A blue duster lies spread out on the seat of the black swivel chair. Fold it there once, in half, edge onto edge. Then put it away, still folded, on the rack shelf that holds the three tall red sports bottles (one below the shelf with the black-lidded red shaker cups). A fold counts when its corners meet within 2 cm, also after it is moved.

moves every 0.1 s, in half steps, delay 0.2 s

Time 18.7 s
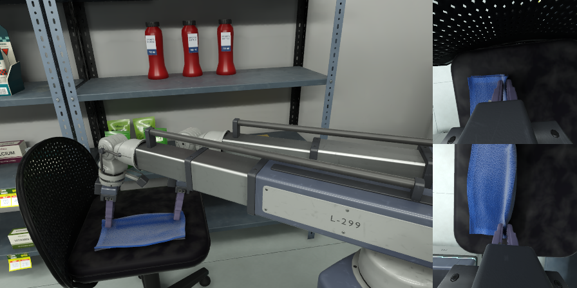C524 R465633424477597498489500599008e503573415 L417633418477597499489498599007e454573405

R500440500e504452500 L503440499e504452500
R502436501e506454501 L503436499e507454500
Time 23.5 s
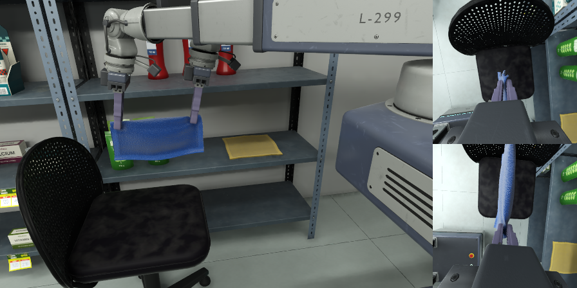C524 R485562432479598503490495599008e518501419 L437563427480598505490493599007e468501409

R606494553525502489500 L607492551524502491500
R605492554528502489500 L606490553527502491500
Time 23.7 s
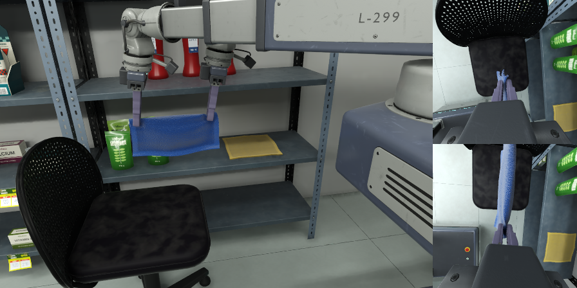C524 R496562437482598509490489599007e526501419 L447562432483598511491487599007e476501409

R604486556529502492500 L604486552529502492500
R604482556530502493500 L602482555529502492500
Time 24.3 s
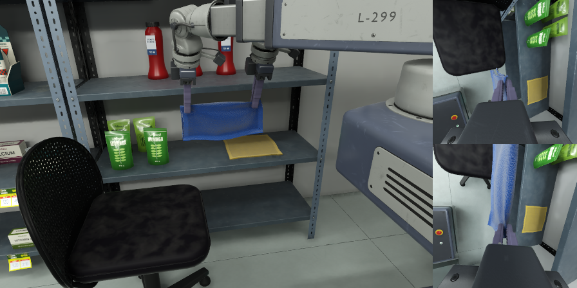C524 R528559455491592538489461591006e552501417 L480559449491592539490461591007e501501407

R592466565528500500500 L593466563528500500500
R591464567528500503500 L591464567528500503500
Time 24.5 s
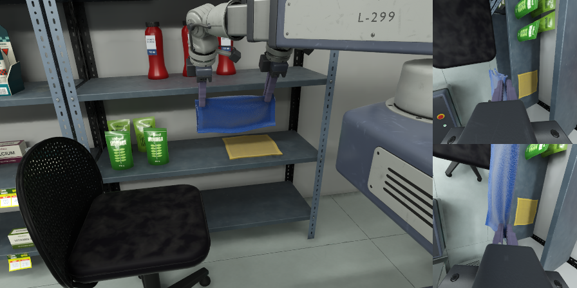C524 R538556461492587548489451587006e561501416 L490556455492587548489451587007e509501406

R589464570527500502500 L587462569527500502500
R585464575525500501500 L584462574525500501500
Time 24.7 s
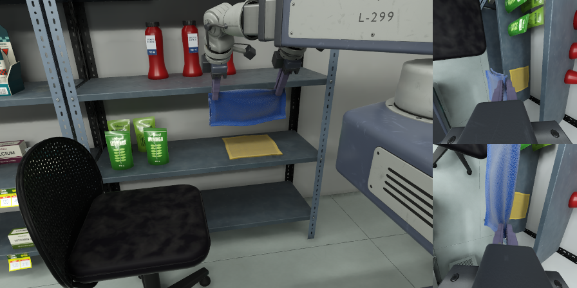C524 R545553466492584554489445583006e570501417 L497553460492584554489445583007e517501406

R578466580522500502500 L578466580522500502500
R575468585521500504500 L574468587521500504500
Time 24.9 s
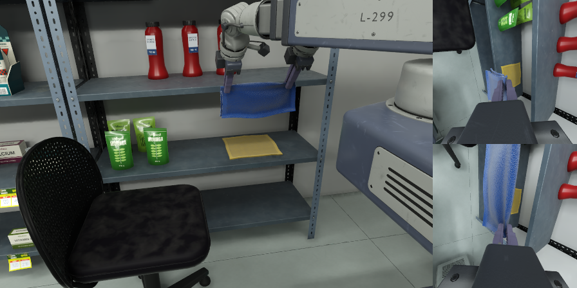C524 R556549475491577564489436576006e578501418 L508549469491577564489436576007e525501407

R564472590517500503500 L563470592517500503500
R554476596515500502500 L554476596515500502500
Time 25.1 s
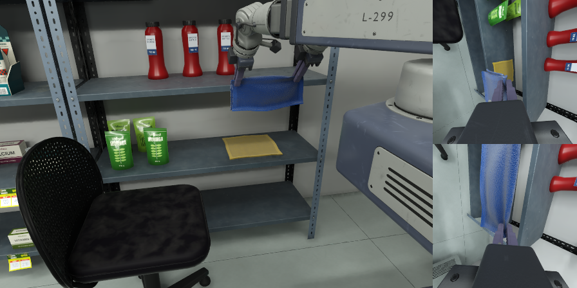C524 R564546484490572569490430571006e586501421 L516546477490572569490430571007e532501411

R541482602511502502500 L541482602511502502500
R530486605507502500500 L530486605507502500500
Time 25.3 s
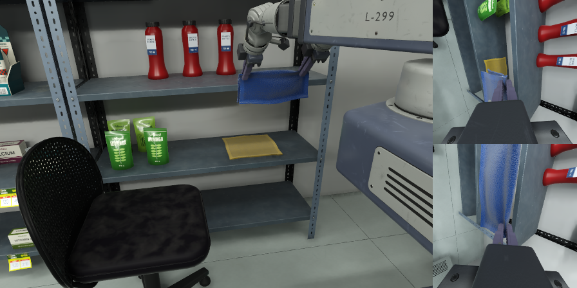C524 R571543494489568573490426567006e592501427 L523543487489568573491426567007e538501416

R515492603 L515492603
R503494595 L500494596
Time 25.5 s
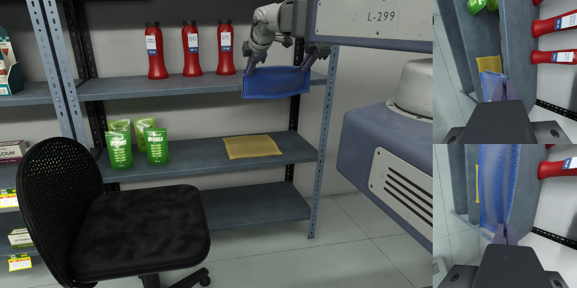C524 R575542505489565575491424565006e595501434 L527542498490565575492424565007e541501425

R494496587502500501500 L493496589502500501500
R490498583 L490498583
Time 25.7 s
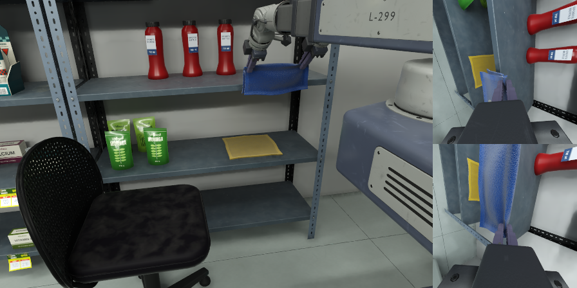C524 R576542513490565575491424564006e596501444 L528542506490565575491424564007e541501435

R491504576496500500500 L490504574496500500500
R491514569489500498500 L491514569491500499500
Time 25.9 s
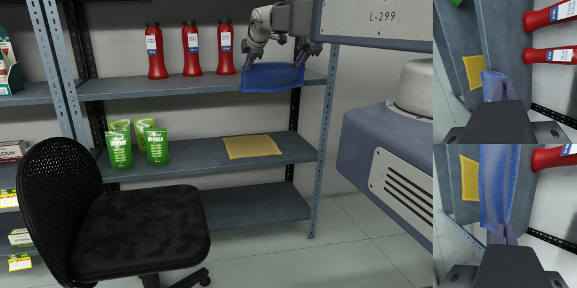C524 R575542524489565576491424564006e594501453 L527542518490565575491424564007e540501444

R491524565485500498500 L491522565485500498500
R492528563480500498500 L492528563480500498500
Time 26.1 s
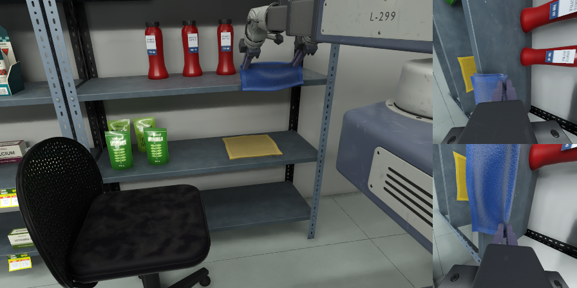C524 R574543532490566574491425566006e593501462 L526543525490566574491425566007e539501453

R493530561480500498500 L493530561480500498500
R491528560480500498500 L491528560480500498500
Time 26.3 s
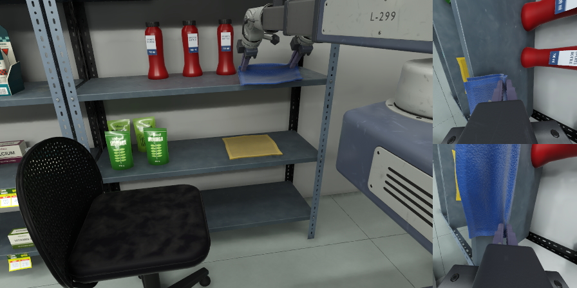C524 R573545537490570571490428569006e591501471 L525545531490570571491428569007e538501462

R494522557482500499500 L492520556483500497500
R493514550487500499500 L493512550487500499500
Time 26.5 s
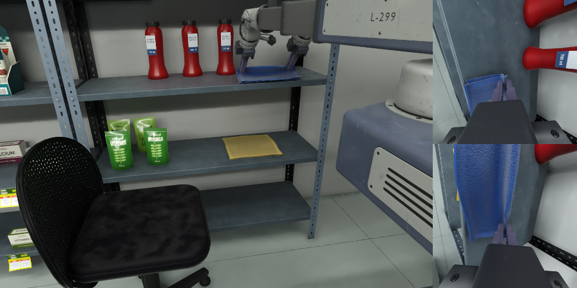C524 R572549546491576565490435575006e589501480 L524549539491576565490435575007e536501472

R495506535492500498500 L497506536
R498500522 L498502522496500500500
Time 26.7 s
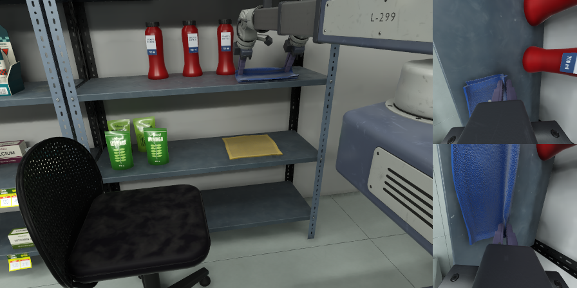C524 R571551552491580560489440579006e588501490 L523551545492580560489439579007e535501481

hold
R502496501
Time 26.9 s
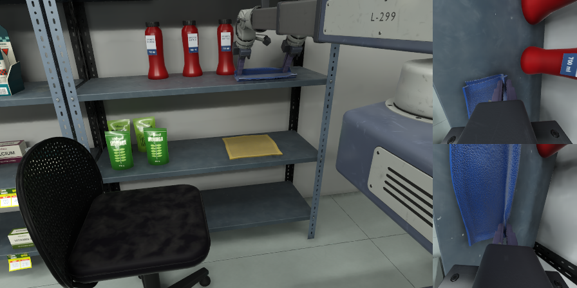C524 R571552555492581558489441580006e586501495 L523552549492581558489441580007e534501487

hold
hold
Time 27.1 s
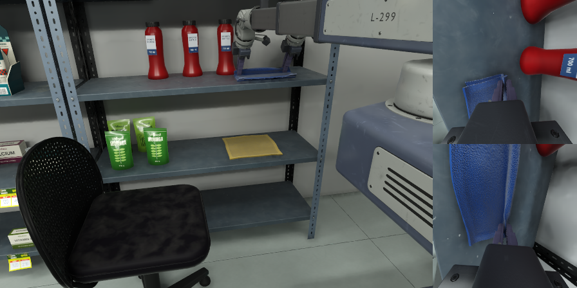C524 R571552556492581558489441580006e586501497 L522552549492581558489442580007e534501489

R501496503502500501524 L499494502503500499524
R500494504 L500492504
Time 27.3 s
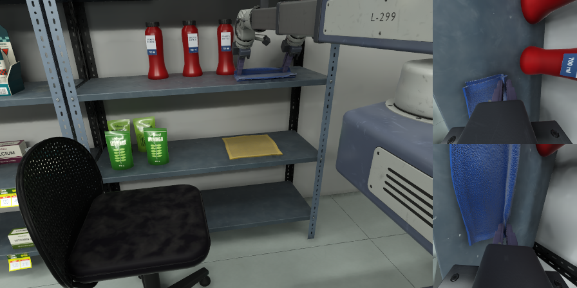C524 R571552556492581558489441580006e586501496 L523552549492581558489441580007e534501488

R501494503 L501494503502500501500
R502494501502500501534 L502494501502500501534
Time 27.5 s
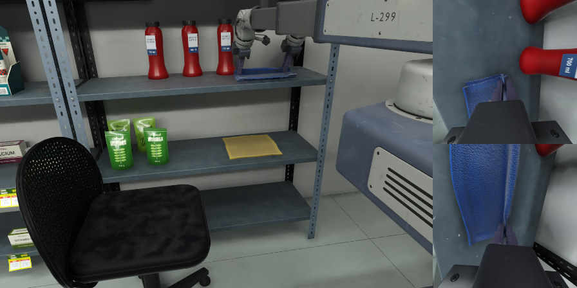C524 R571552556492581559489441580006e586501497 L522552549492581559489441580007e534501488

R500484504509500501500 L500484504509500501500
R500472507518500501500 L499472506517500503500
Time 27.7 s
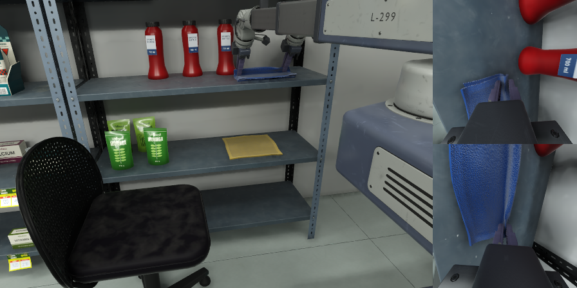C524 R570551557492580559489440579011e586501497 L522551550492580559489440579021e533501488

R501458491526500504500 L502458492526500504500
R505450468530500504500 L507450469530500504500
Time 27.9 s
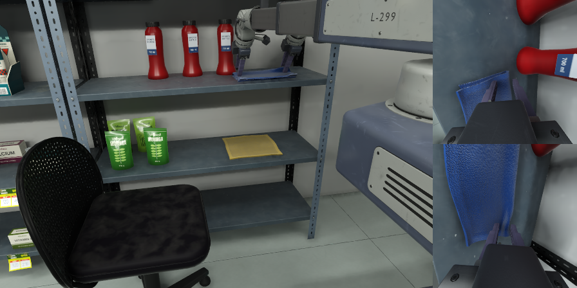C524 R571551557491579561489438578024e587501496 L522551551492579561489438578035e534501488

R508458432524500503500 L510458434524500503500
R512474407513500501500 L512474407513500501500
